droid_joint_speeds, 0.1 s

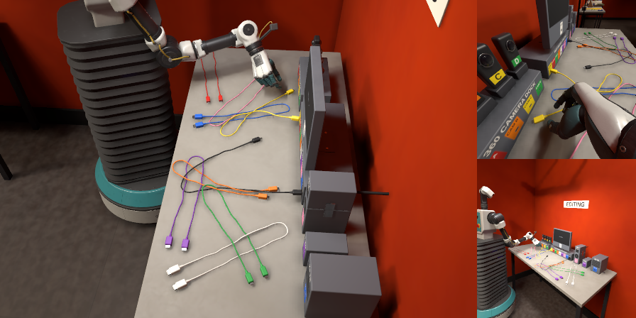R joints 21 -1 79 -45 -82 124, 543 -355 58, 58 -15 -80, -34 -94 -7, 15, tips 15 25 124, 15 68 126, 6 43 75, -9 40 66, -21 39 60. Torso joints 366. Base. Camera 16 -1612 1089, 19 65 -73, 96 -28 0

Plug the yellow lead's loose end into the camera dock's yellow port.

[-0.15, 0.22, 0.12, 0.49, 0.61, -0.81, 0.84, 0.000, 0.000, 0.000, 0.000, 0.000, 0.000, 0.000, 0.000, 0.000, 0.000, 0.000, 0.000, 0.000, 0.000, 0.000, 0.000, 0.000, 0.000, 0.00]
